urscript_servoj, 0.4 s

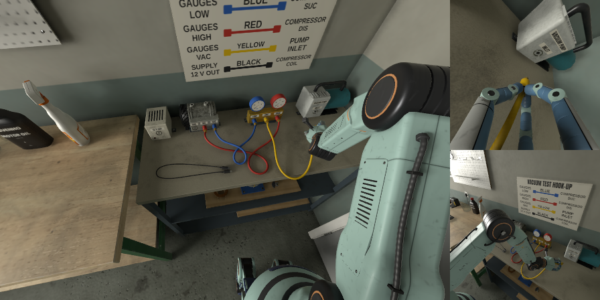R joints 13 41 113 10 -41 60, 619 -188 58, 81 -32 -49, -11 -90 42, 6, tips 0 -12 147, 7 4 144, -10 9 147. Torso joints 278. Base. Camera 45 214 667, 58 3 -82, 6 -100 0
servoj([0.2326, 0.7069, 1.9658, 0.1772, -0.7197, 1.0398])
rq_move(244)
set_thumb([0.000, -0.012, 0.147])
set_index([0.007, 0.004, 0.144])
set_middle([-0.010, 0.009, 0.147])
set_torso([0.278])
set_base([0.000, 0.000, 0.0000])

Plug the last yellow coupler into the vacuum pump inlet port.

servoj([0.3793, 0.7821, 1.8785, -0.3620, -0.8321, 1.2599])
rq_move(255)
set_thumb([0.000, 0.004, 0.138])
set_index([-0.007, -0.004, 0.134])
set_middle([0.010, -0.005, 0.133])
set_base([0.000, 0.000, -0.0001])
